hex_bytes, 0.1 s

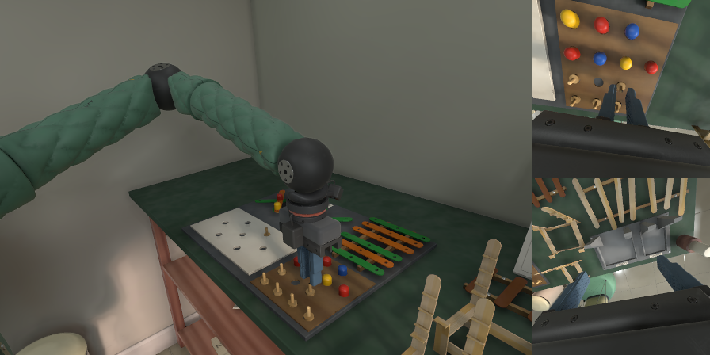R 345 167 148, 0 100 0, 55 0 -84, 110. L 49 371 498, 0 100 0, 55 0 -84, 16. Base. Camera 422, -3 34 94, 100 9 0

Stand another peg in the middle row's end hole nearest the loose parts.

80080580380080080000080080581C800800800D9B800800800
